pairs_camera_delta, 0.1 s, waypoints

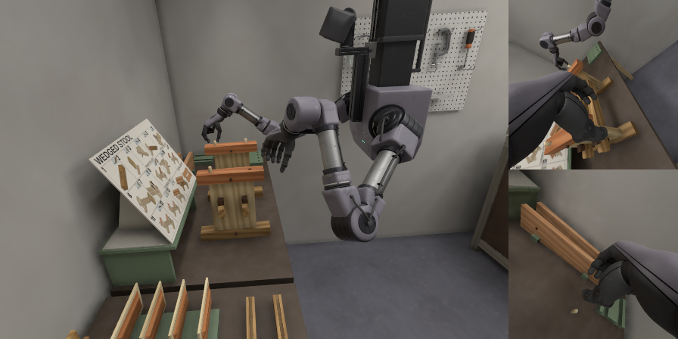R -216 -155 1401, 1 91 42, -99 6 -10, 30, tips 15 24 124, 22 69 125, 5 69 125, -11 40 66, -27 38 59. L 82 -20 879, -20 90 38, 20 42 -89, 57, tips 15 -11 124, 24 -82 126, 5 -82 126, -14 -83 121, -36 -83 109. Base. Camera 1416, -5 -91 -40

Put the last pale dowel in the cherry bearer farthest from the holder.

R: position x=+1 y=+35 z=+42 rotation rx=-0.4 ry=+1.9 rz=-0.3 grip=+1 thumb thumb_x=+0 thumb_y=-2 thumb_z=+0 index index_x=+0 index_y=+0 index_z=+0 ring ring_x=+0 ring_y=-1 ring_z=-1 little little_x=+0 little_y=+0 little_z=+0 | L: position x=+0 y=+0 z=+0 rotation rx=+0.3 ry=-0.3 rz=+0.0 grip=+1 thumb thumb_x=+0 thumb_y=+0 thumb_z=+0 index index_x=+0 index_y=+0 index_z=+0 middle middle_x=+0 middle_y=+0 middle_z=+0 ring ring_x=+0 ring_y=+0 ring_z=+0 little little_x=+0 little_y=+1 little_z=+0 | base forward=+1 left=+0 turn_left=+0.0
